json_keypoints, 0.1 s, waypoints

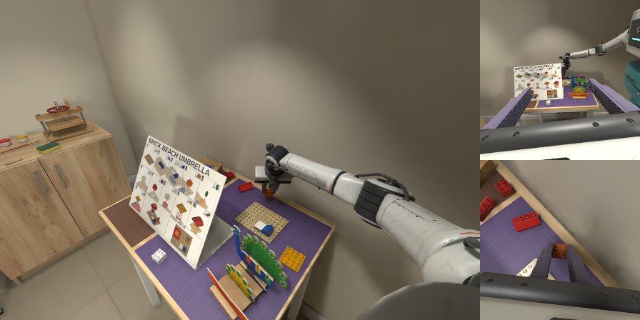R 609 -554 48, 36 -28 -89, -62 -78 0, 30. L 378 272 377, 28 -95 -16, -96 -29 4, 128. Base. Head -37 32. Camera 142 -54 619, 68 -51 -53, -60 -80 0
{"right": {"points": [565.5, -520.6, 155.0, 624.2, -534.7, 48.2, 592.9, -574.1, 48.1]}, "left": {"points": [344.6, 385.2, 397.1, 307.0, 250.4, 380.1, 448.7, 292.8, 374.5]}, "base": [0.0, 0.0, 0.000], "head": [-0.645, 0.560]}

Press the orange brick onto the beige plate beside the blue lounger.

{"right": {"points": [505.3, -461.6, 187.5, 536.2, -507.2, 80.4, 517.8, -515.2, 80.4]}, "left": {"points": [344.5, 385.3, 396.6, 306.9, 250.5, 379.6, 448.6, 292.9, 374.0]}, "base": [0.0, 0.0, 0.001], "head": [-0.634, 0.560]}
